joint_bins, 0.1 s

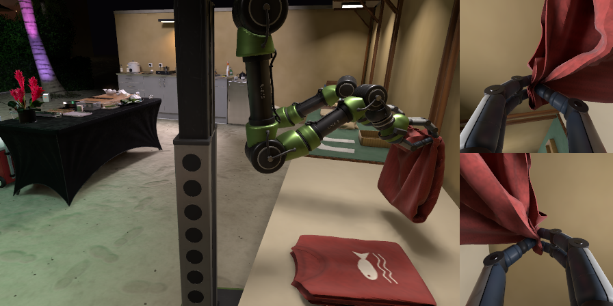R joints -14 -1 124 -6 -86 9, 615 -128 1195, 97 5 -22, 22 0 97, 0, tips 0 -8 143, 12 10 145, -12 9 145. L joints -21 1 121 -11 -87 16, 615 78 1196, 97 -5 -22, -22 1 -97, 0, tips 0 5 141, 12 -10 145, -12 -10 145. Torso joints 793. Base. Camera 68 -1072 1448, -6 94 -32, 100 7 1

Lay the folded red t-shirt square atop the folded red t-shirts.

128 128 128 128 128 128 0 128 128 128 128 128 128 128 128 128 128 128 128 128 128 128 0 128 128 128 128 128 128 128 128 128 128 117 107 127
